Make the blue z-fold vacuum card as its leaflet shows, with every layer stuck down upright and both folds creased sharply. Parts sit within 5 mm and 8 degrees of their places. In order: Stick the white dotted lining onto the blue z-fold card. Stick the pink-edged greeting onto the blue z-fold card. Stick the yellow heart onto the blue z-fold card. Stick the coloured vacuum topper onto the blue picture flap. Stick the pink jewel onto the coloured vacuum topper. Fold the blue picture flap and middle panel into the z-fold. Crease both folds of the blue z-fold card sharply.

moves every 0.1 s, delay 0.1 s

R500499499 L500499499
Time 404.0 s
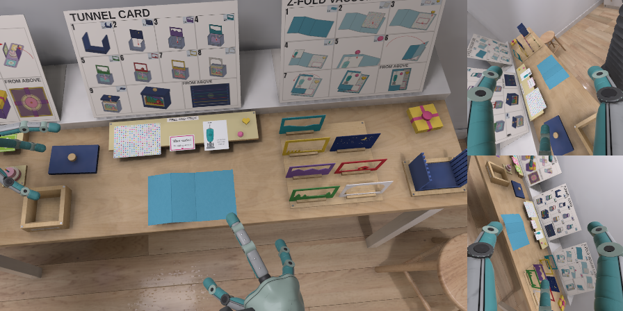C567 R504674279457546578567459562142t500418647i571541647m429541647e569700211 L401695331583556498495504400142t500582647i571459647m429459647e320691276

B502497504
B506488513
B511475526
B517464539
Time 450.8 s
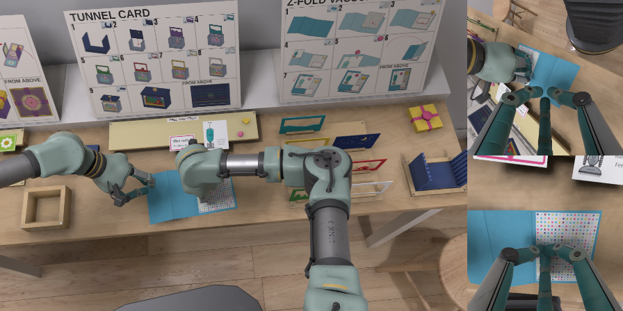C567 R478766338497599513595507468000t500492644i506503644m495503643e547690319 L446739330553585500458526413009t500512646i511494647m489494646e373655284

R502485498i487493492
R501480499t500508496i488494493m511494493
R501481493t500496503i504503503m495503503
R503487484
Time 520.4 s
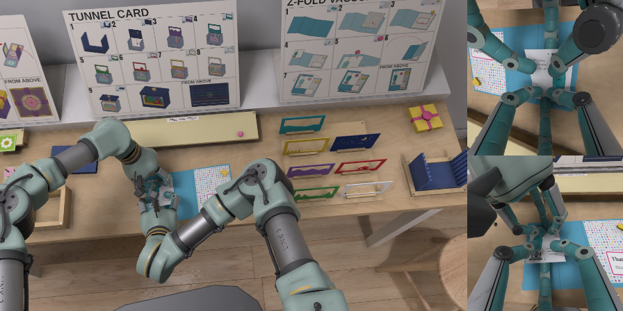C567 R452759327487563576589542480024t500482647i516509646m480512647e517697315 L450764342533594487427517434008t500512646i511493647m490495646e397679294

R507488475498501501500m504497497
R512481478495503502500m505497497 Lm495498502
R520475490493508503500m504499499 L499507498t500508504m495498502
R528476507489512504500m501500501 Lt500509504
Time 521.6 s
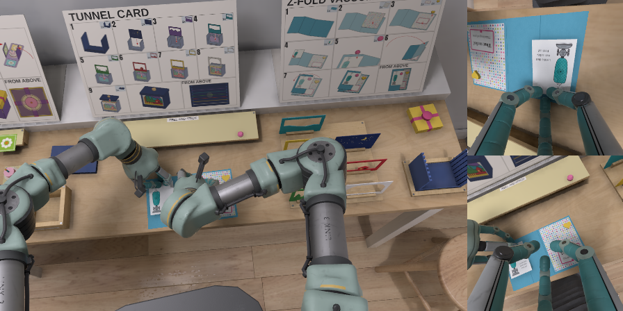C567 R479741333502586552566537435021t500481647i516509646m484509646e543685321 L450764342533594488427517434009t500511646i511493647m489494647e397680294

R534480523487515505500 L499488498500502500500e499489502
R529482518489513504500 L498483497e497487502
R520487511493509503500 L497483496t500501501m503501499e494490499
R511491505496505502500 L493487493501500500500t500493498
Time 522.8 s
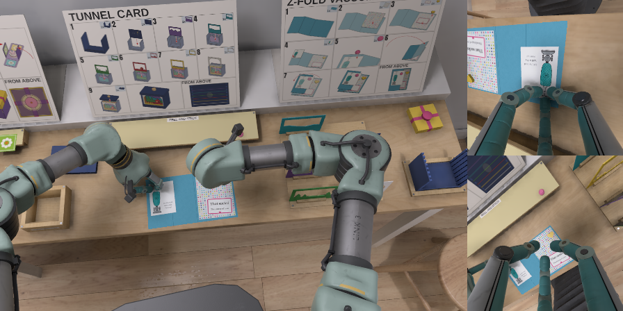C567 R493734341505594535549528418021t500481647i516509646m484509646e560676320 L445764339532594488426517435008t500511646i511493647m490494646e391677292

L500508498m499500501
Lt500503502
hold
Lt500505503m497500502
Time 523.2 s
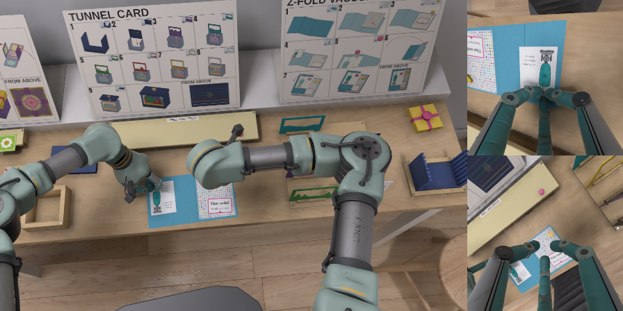C567 R492734341505593535549528418021t500481647i516509646m484509646e559676320 L445765339532594488426517435006t500509645i511493647m492494645e392678292

Lm496500502
Lt500506504
Lm495500503
Lt500507504
Lt500508504m494500503
Lt500508504
Lt500509504m493500502
Lm492500502
Lt500510505
R500500501 Lm492499503
Lt500510505
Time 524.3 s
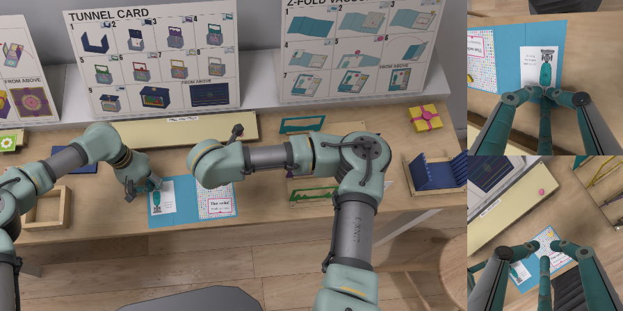C567 R493734341505593535549528418021t500481647i516509646m484509646e559676320 L445764339532594488426517435007t500511646i511493647m490495646e392678292

Lm493498503
Lt500511504m493498503
hold
Lm493497503
Ri501501501m500501501 Lt500511505
Rt500491503i508505504m492505504 Lt500511505
Rt500470506i526515506m475515506 Lt500512505
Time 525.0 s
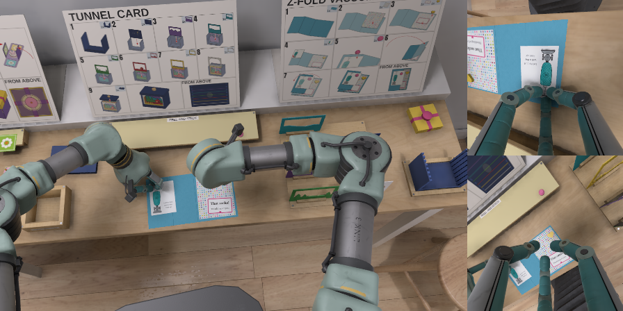C567 R493734341505593535549528418022t500481647i516509647m483509647e559676320 L445764339532594488426517435008t500511646i511493647m490495646e392678293

Rt500451503i543525503m457525503 Lm492496504
Rt500450498i547527497m454527497 Lm492495504
Rt500464494i534520494m466520494
Rt500481495 Lt500513505
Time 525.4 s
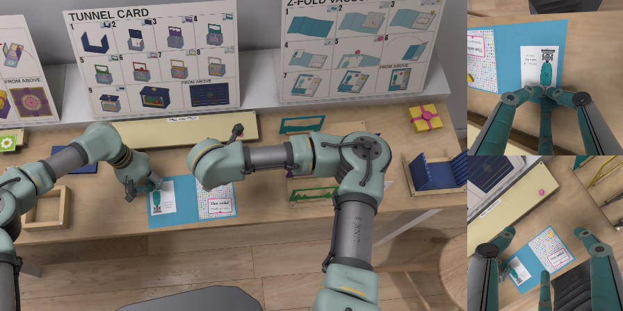C567 R493734341505593535549528418122t500430651i560534651m441534651e559676320 L445764339532594488426517435008t500511646i511493647m489495646e392678293

Rm493504497 Lm492494504
hold
Lt500513505
Rt500505500i497498500m503498500 L499507497m492494504
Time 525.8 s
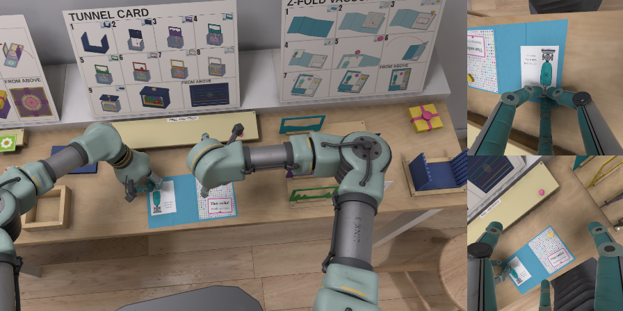C567 R493734341505593535549528418142t500418647i571541647m429541647e559676320 L445764339532594488426517435008t500512646i511493647m489495646e392678293

Rt500513500i490494500m510494500 L499500497500502500500m492494504
Ri490494500m510494500 L499492496500503500500t500513505m492494504
Rt500510499i491495499m509494499 L499487496499503500500
Rt500506500i491495500m509495500 L500484494m497498501
Rt500505500i490494500m510494500 L503486486500501500500t500497499m505503498
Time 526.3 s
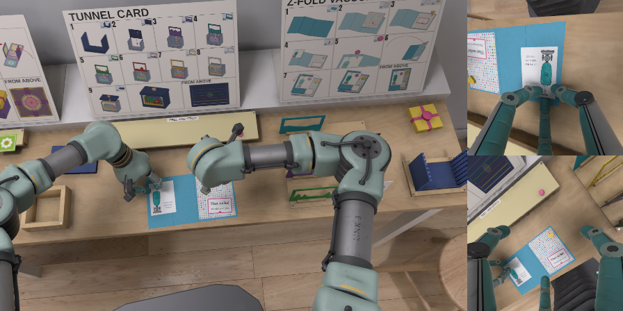C567 R493735342505594535549528418122t500431647i560535647m440535647e559676320 L445763339532594487425517437021t500522650i511493647m483490650e391677292

Rt500505500i489494500m511494500 L505490475t500490497m507504497
Rt500506500i490494500m510494500 L506498465t500489496m506504497e484492494
Rt500507500i490494500m510494500 L507503463e486494494
Rt500508500i490494500m510494500 L505509471
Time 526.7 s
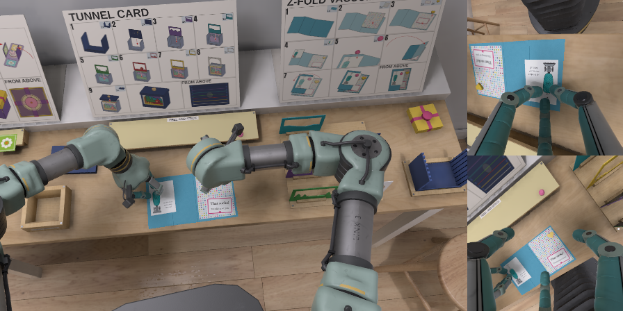C567 R493734342505593535549528418100t500438647i548528647m452528647e560676320 L446760332531594487424517437013t500516648i511493647m488492648e387673291

Rt500508499i490494496m510494496 L503512482
Rt500509500i490494492m510494492 L501514491
Rt500509500i489494488m511494488 L500514496
Rt500510498i489494489m511494489 L500511498
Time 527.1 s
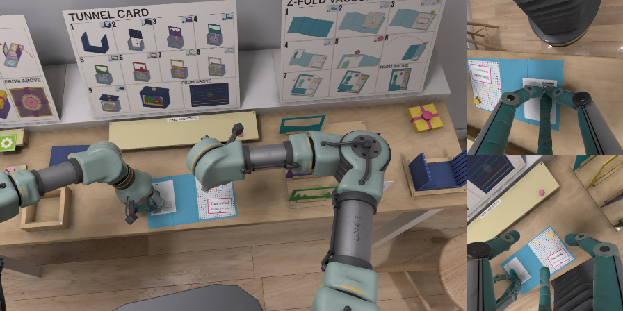C567 R493734342505594535549528418074t500448646i536521643m464520643e560676320 L447763325532594487424517437010t500513647i511493647m489493647e384674290

Rt500512493i490494493m510494493 L500509498
Rt500512489i491495497m509495497
Rt500512488i495497499m505497499 Lt500504502m498501501
Rt500511492i496498500m504498500
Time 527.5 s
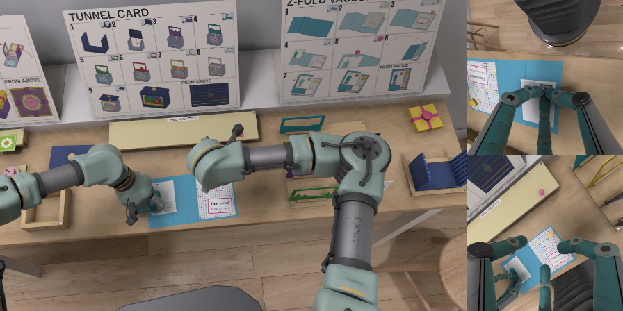C567 R492734341505593535549528418043t500464638i523513633m478513633e559676320 L447765325532594487424517437007t500510645i511493647m491493646e385675290

Rt500508496 L500506499t500505503m497501502
Rt500506499 L500499498t500505503
Rt500505500 L500491498t500506504m496501502
Rt500498501i493496496m507496496 L500485498t500506503
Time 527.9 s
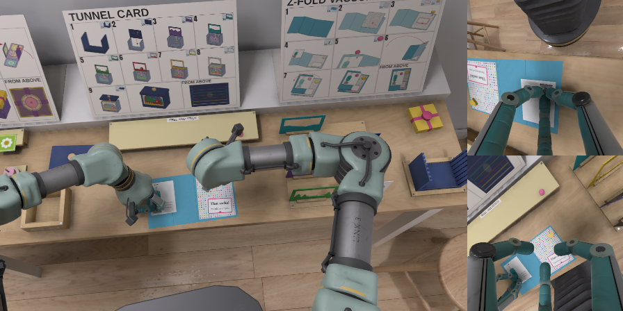C567 R493734342505594535549528418032t500474633i520512633m480512633e559676320 L447764325532594487424516437007t500511646i511493647m491494646e384674290

R500498498t500502500i500500499m500500499 L501482498t500505502
Ri501500500m499500500 L505485499t500499500m500499500
L509491499t500497499m501499500
Rm498501501 L512498501t500497498m501499499
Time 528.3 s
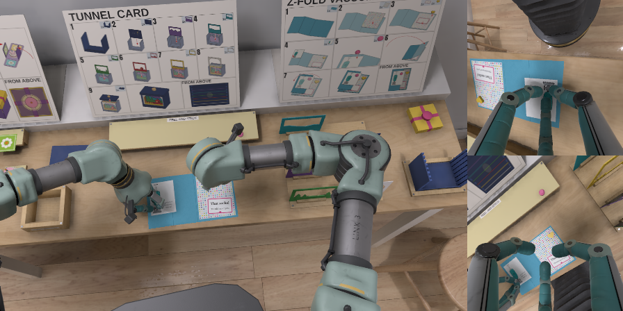C567 R492734342505594535549528418028t500475633i518511631m482510631e560676320 L448760325532594486424516437012t500516648i511493647m488494647e384672290

Rt500501500 L513503502
L510509501
R500499501500501500500 L507512499
R504500510497504501500 L502514499
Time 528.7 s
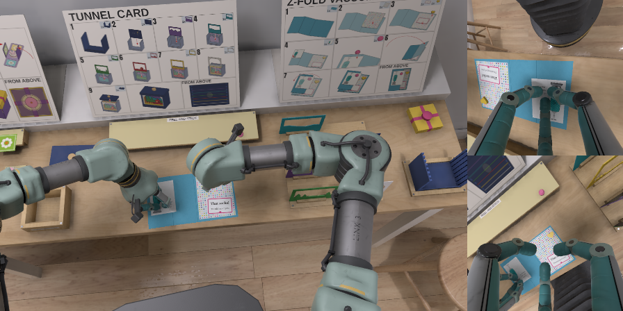C567 R493734342505594535549528418030t500477633i520511632m480511632e560676320 L452761325532594486424516437010t500513646i511493647m489494646e387672291

R507502521494508502500 L501513498
R512504531491511503500 L500510499
R514506537489512504500 L500508498
R515506541489513505500 L500508499t500499500i496503498m502502499
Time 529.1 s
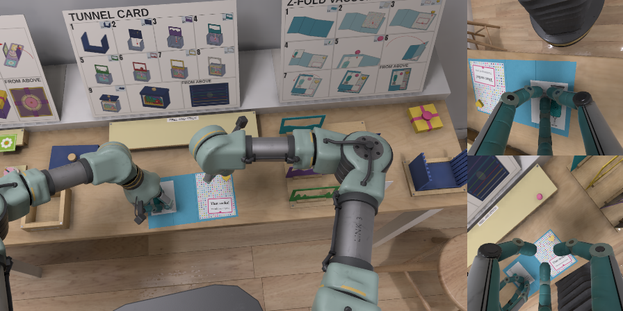C567 R494735347506595529542524413030t500477633i520511632m480511632e560676320 L452765325532594487424517437008t500511645i511493647m490493646e388675291

R515507542488514505500 Lt500496498i490506494m507505496
R515507542488514505500 Lt500492496i485509490m512509492
R514507540489513504500 L501504498t500493497i487507492m511508493
R513508537490512504500 L501496497i488507492
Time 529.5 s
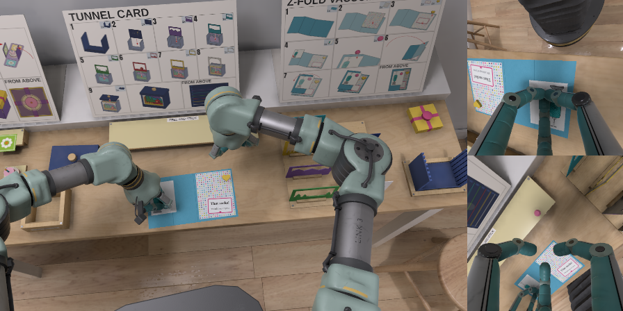C567 R500739363504599512525511404030t500477633i520511632m480511632e558678320 L452765326531594487424516437000t500506642i507496644m494495643e388676291

R511510532492511504500 L501488497t500493497i486508491m512508492e499490501
R510513525494509503500 L501482498
R507516516496507502500 L501480499t500506504i504497503m495498504
R504518508 L504485499
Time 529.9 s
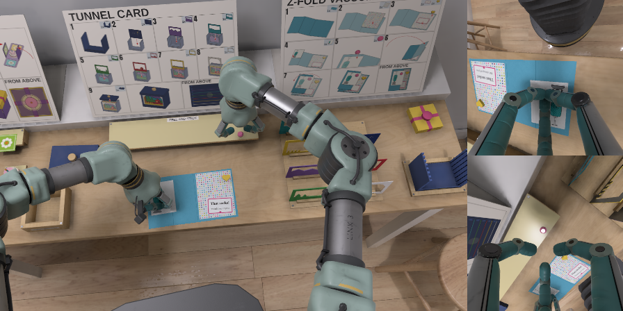C567 R504743374501600502512502401030t500477633i520511632m480511632e552680321 L452762326532594487424517437000t500507643i506497644m495496643e387672292

R502518503499502500500 L507492499t500505503i504497502m495498503
R501518500 L510498500
R500517499500500500500 L511503500
R500511499 L509509500
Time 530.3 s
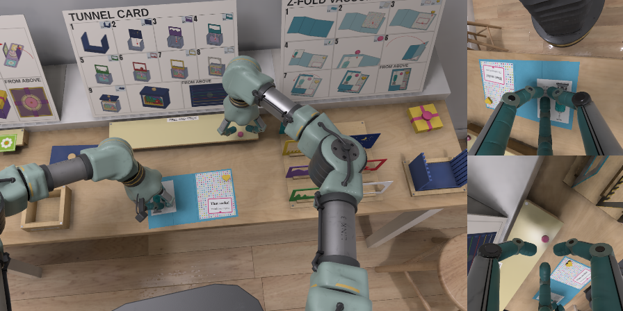C567 R505749375500600500510500400030t500477633i520511632m480511632e550682321 L454760326532594487424517437008t500512647i510494646m490494647e389671292

L505512499
L502514499
L501513498
L500510499
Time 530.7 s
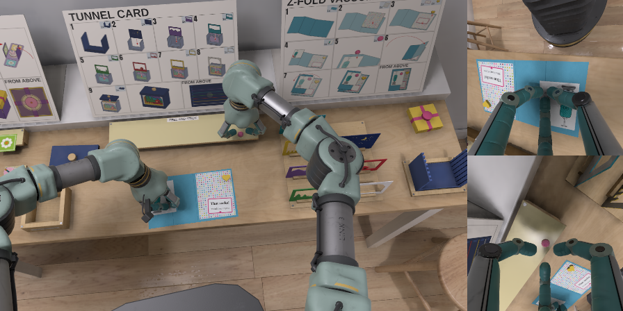C567 R505752375500600500510500400030t500477633i520511632m480511632e549684320 L457764326532594486424516437008t500512646i511494646m489494647e391675293

L499509498
Lt500503501
Lt500504502m497500501
L500507498t500505503m496500502
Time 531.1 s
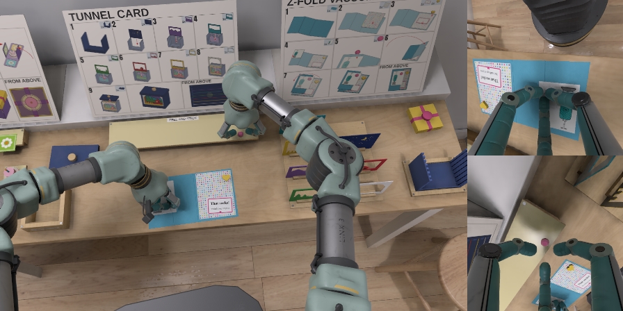C567 R505752375500600500510500400030t500477633i520511632m480511632e549684320 L457765326532594487424517437005t500509644i511494646m492494645e392676293

Lt500506503m495500502
Lt500507504
Lm494500503
R500499499 Lt500508505m493500503
Lt500509505
Lm492500503
Lt500510505m492499503
R500504499 L500503498t500511505m492499504
R500512499 L500495498m491499504
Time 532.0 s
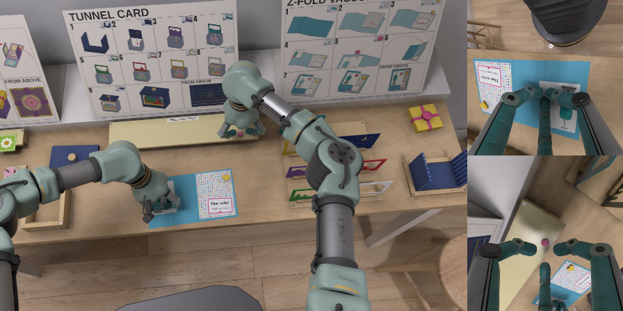C567 R505752375500600500510500400030t500477633i520511632m480511632e549684320 L457765326532594487424517437005t500510645i511494646m491495646e392675293

R500518499 L499489498t500511505
R500518499 L499484498t500510504m493498503
R499515498 L498484503m498498501
R499511498 L498487513t500496498m504500498
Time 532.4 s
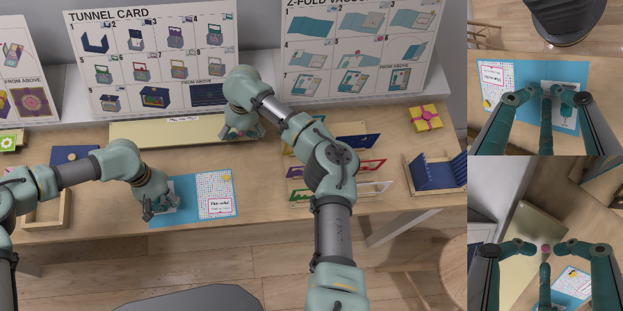C567 R505758376500600500510500400030t500477633i520511632m480511632e547688319 L457762326531594486424516437018t500520650i511494646m483494649e391673293

R500507498 L497494522t500493497m506500498
L497501529t500492497m505501498
L496507526
L498511518t500498499
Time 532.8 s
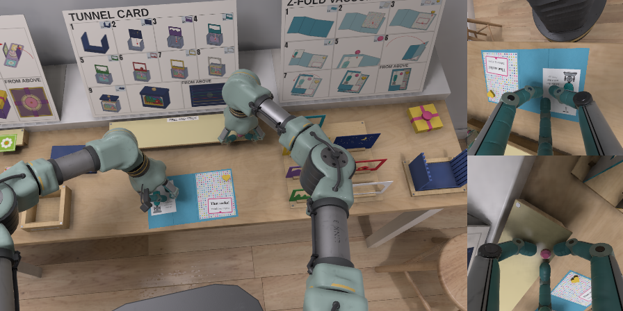C567 R505761375500600500510500400029t500477632i520511632m480511632e546689319 L456760334532594486424516437010t500514647i511494646m488494647e395675295

L498514508
L499514502e510512501
Rm500500501 L499512500e509509501
Ri500501501 L499509499
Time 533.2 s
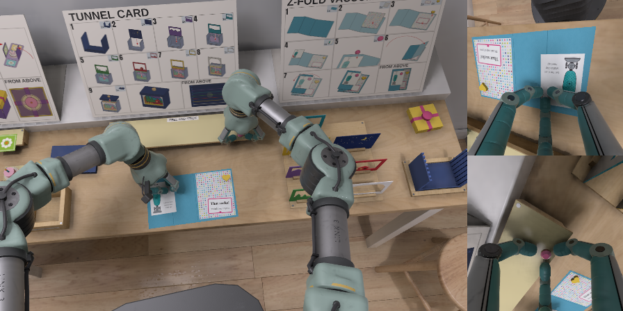C567 R505761375500600500510500400029t500478632i520511632m480511632e547689319 L455764338532594486424516437008t500512646i511494646m489494647e398678295

Rt500499501
Rt500499500 Lt500502501
L500508499t500503502m497500501
hold
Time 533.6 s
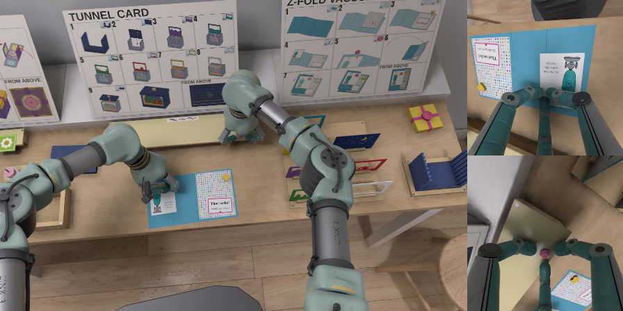C567 R505760375500600500510500400030t500477633i520512633m480511633e546689319 L455765338532594487424517437006t500510645i511494646m491494646e399678295

Rm499501500 L500502498t500504502m496500501
Ri501500500 L500491498t500504503
Rt500501500 L498476496501502500500t500505503m496500502
Ri501499500 L493461493501505500500
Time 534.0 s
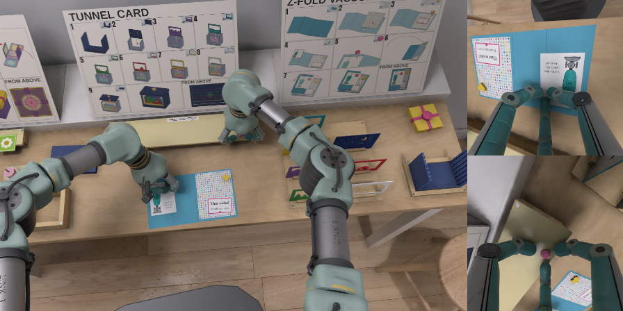C567 R505761376500600500510500400030t500477632i519512632m480512632e546689319 L455763338531594486424516438010t500514648i511494646m488494647e398676295

L486452487501510501500t500500499m501500500
L478452480502516502500t500498499
Rm499499501 L474454475502520503500
Rt500499501 L471455473502522503500e474466490
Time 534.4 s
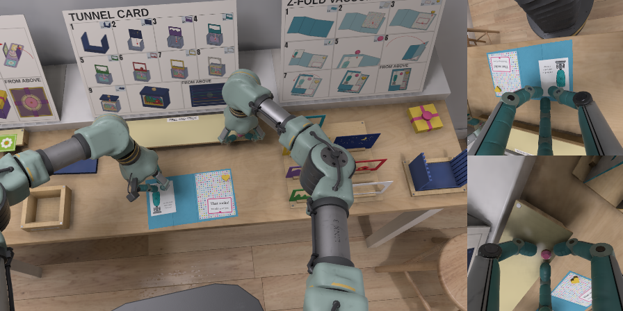C567 R505761376500600500510500400030t500477632i520511632m480512632e546689319 L449747333527595484415516451010t500513647i511494646m489494647e388665293

Ri500500501 L471456473501522503500
L470458473501522503500
L474462476501520503500
Rm499500501 L478469481501517502500
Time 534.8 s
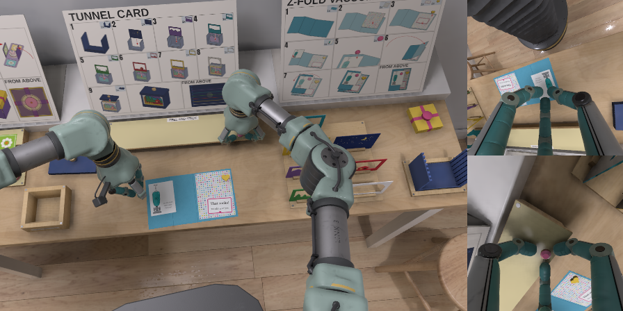C567 R505761375500600500510500400030t500477633i520511632m480511632e547689319 L440735325520596481405514471009t500513647i511494646m489494647e382656290

L486478486501512502500
L492488492
Ri500501500
Rm499501501
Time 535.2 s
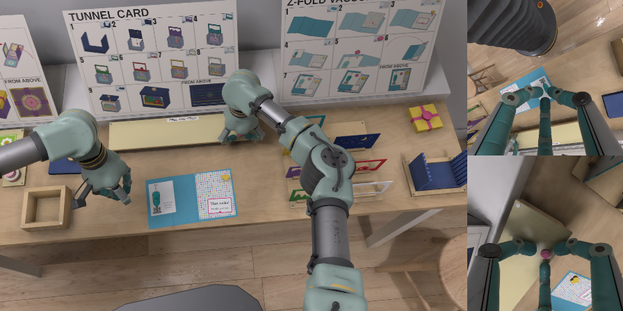C567 R505761375500600500510500400030t500477633i520511633m480511633e547689319 L435728320516597480402513484009t500513647i511494646m489494647e377650286

hold
Ri500501501
hold
Rt500499500
L501499499
Ri501501501
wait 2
R500501498t500504500i497498501m503498501
Rt500505500i496498500m504498500
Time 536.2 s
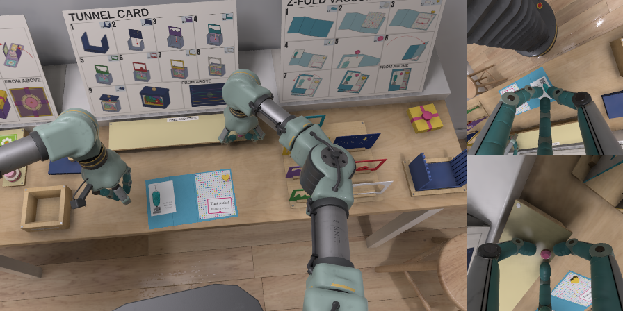C567 R505761375500600500510500400030t500476633i520511633m480511633e547689319 L435728321516597479402512484009t500513647i511494646m489494647e377650286

Rt500505500i496497500
Rt500504500i496497500m505498500
Rt500503500i496498500m504498500
Rt500503500i496498500m504498500
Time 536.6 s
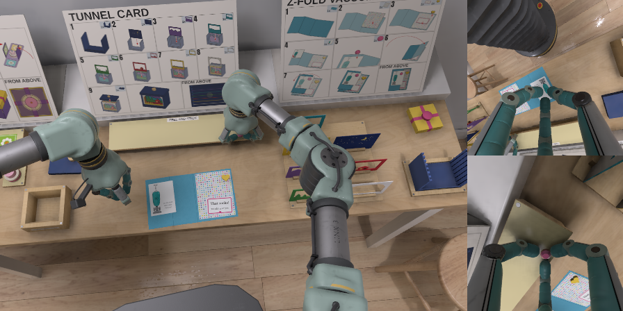C567 R505761375500600500510500400018t500483632i515508632m486509632e546689319 L435728320516597479402512484009t500513647i511494646m489494647e377650286

Rt500503500i496498500m504498500
Rt500504500i501500500m504498500
Rt500504500m499500500
R500501499t500501500
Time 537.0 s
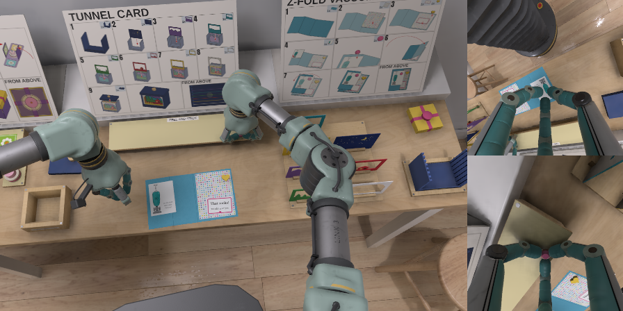C567 R505761375500600500510500400013t500486632i514507632m488507632e547689319 L435728320516597479402512484009t500513647i511494646m489494647e377650286

Rt500500499i496498498m502498498
Rt500501498i494497497m505497497
Rt500501499m505497498
Ri495498498
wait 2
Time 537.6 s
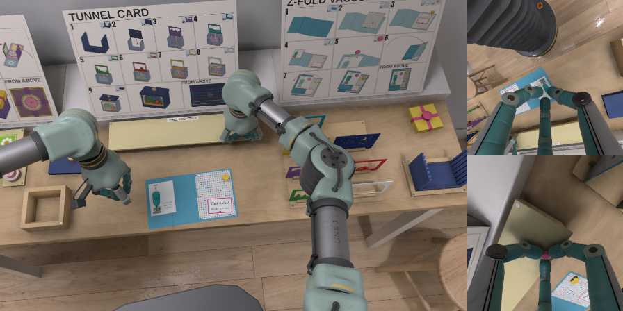C567 R505761375500600500510500400012t500486631i513507631m488507631e546689319 L435728320516597479402512484009t500513647i511494646m489494647e377650286

R500496499
R500492498
R500488499
R500485499m504499498
R500482499
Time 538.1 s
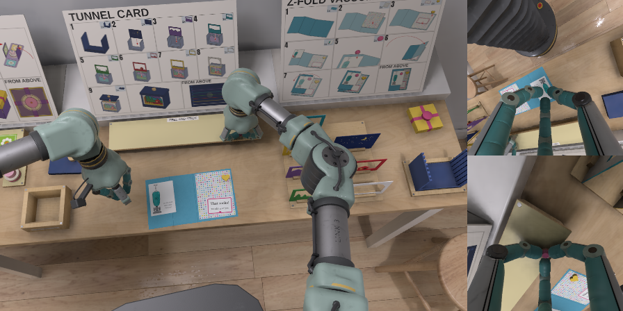C567 R505759375500600500510500400011t500486632i513507632m489506632e547688319 L435728321516597479402512484009t500513647i511494646m489494647e377650286

R499480497
R491480491
R481482484500499500500 L500499499
R466487474
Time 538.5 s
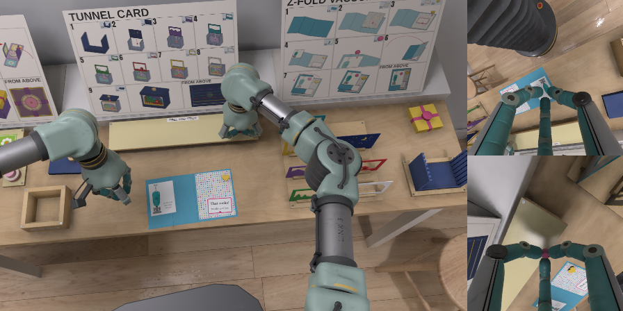C567 R502752373500600500510500400011t500486632i513507632m489506632e549685320 L435728321516597479402512484009t500513647i511494646m489494647e377650286

R455492466500498500500
R447496460
R444498457500498500500
R444498457i496498498
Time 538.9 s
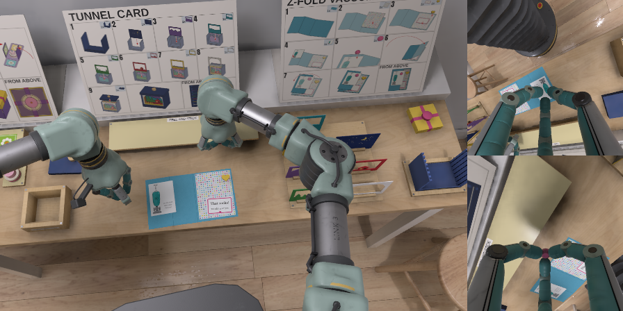C567 R488751363500600501512501401011t500486632i513507632m489506632e546685321 L435728321516597479402512484009t500513647i511494646m489494647e377650286

R444498457499498500500
R444498457
R445500457499498500500
R450506461
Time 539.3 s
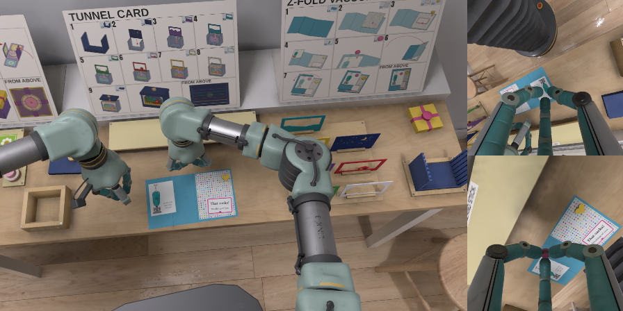C567 R466751347500600500514500401011t500486632i513507632m489506632e532686321 L435728321516597479402512484009t500513647i511494646m489494647e377650286

R457513467
R472522477500499501500
R485528487
R496530495
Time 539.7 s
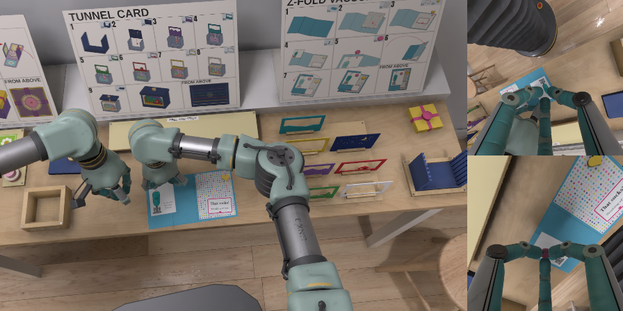C567 R455757339500600500515500401011t500486632i513507632m489506632e522690319 L435728321516597479402513484009t500513647i511494646m489494647e377650286

R499527498
R501517499
hold
hold
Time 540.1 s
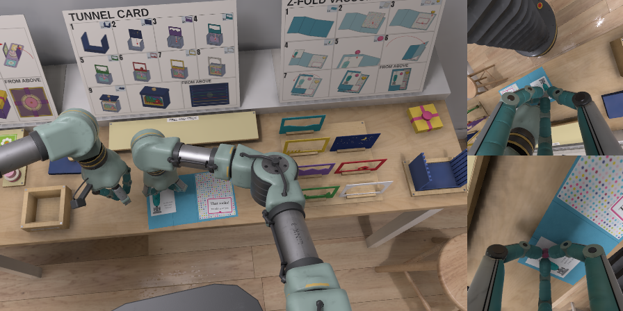C567 R454765339500600500515500401011t500486632i513507632m489506632e521695317 L435728321516597479402512484009t500513647i511494646m489494647e377650286

hold
R501499499
hold
Ri495497497
Rm505500497
R502498498
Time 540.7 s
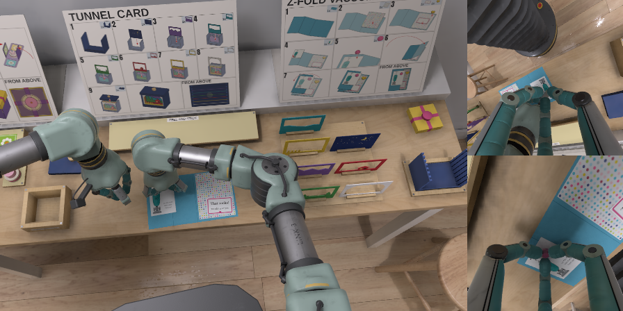C567 R454765339500600500515500401011t500486632i513507632m489506632e521695317 L435728321516597479402512484009t500513647i511494646m489494647e377650286

hold
Rm504499498
R501498499i495498497
hold
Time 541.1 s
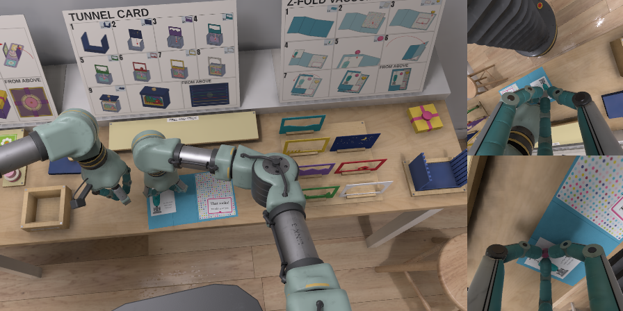C567 R455765338500600500515500401011t500486632i513507632m489507632e521695317 L435728321516597479402512484009t500513647i511494646m489494647e377650286

hold
R500504498
R500509498
R500512498
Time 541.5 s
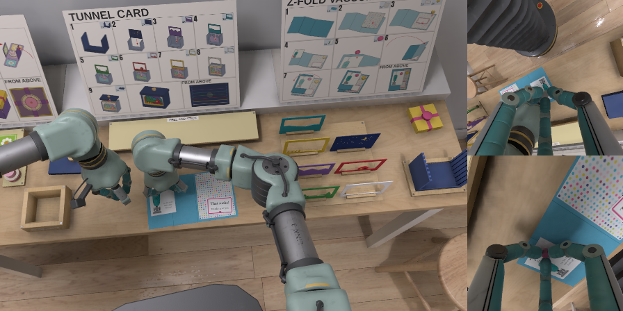C567 R454766338500600500515500401011t500486632i513507632m489507632e521695317 L435728321516597479402512484009t500513647i511494646m489494647e377650286

R500509499m503498498
R500505499
hold
hold
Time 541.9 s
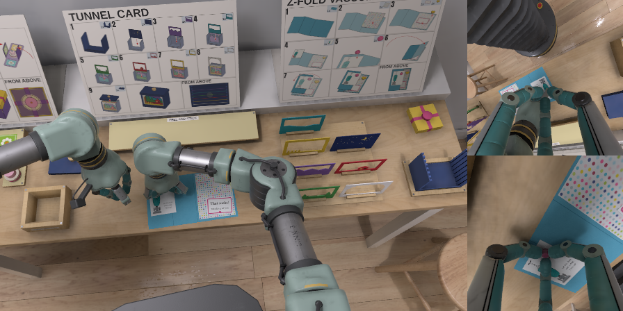C567 R454769338500600500515500401011t500486632i513507632m489507632e520697316 L435728321516597479402512484009t500513647i511494646m489494647e377650286

Ri497499498 Lt500497500i498501500m503502500
Rt500501500i499500500m501500500 Lt500493497i492505496m509505496
Rt500499500i501500500m499500500 Lt500497500i498501500m503501500
Rt500497500i502501500m498501500 Lt500492496i491505495m510505494
Rt500496500i503502500m496502500 Lt500501501i502499501m499499501
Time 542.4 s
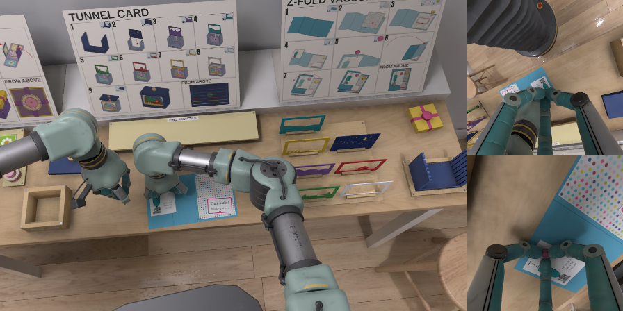C567 R454769338500600500515500401012t500486632i513507632m489507632e520698316 L435728321516597479402512484001t500509646i508496646m493496646e377650286

Rt500495500i504503500m495503500 Li501499501
Rt500493501i507504501m493504501
Rt500493501i507504501m494503501
Rt500494501
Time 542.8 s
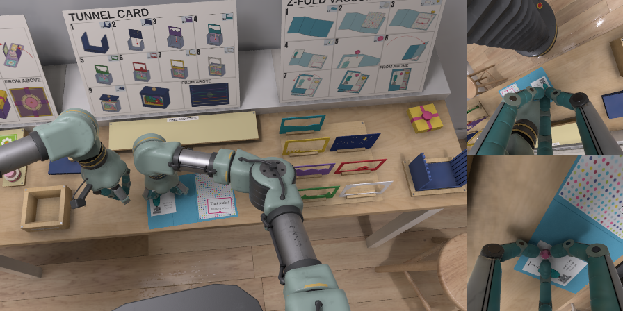C567 R454769338500600500515500401024t500480632i518510632m484510632e520698315 L435728321516597479402512484003t500509647i508495646m492495646e377650286

Rt500496501i504503501m497501501
Rm497501501
Rt500500501
Rt500501500i501501501
